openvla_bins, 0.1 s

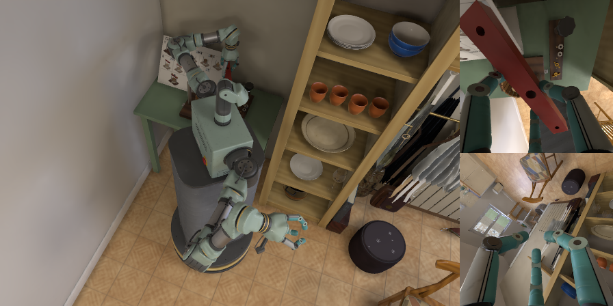R 226 260 1150, 80 31 52, -11 -77 63, 30, tips 0 -23 147, 20 11 147, -20 11 147. L -5 -470 1981, -6 56 83, 100 -3 8, 69, tips 0 13 148, 47 -33 150, -47 -32 150. Base. Camera 1713, 6 -54 -84

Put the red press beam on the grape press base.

128 128 128 128 128 128 54 128 128 128 128 128 128 128 128 128 116 131 124 130 111 105 98 128 128 128 128 128 128 128 128 128 128 128 128
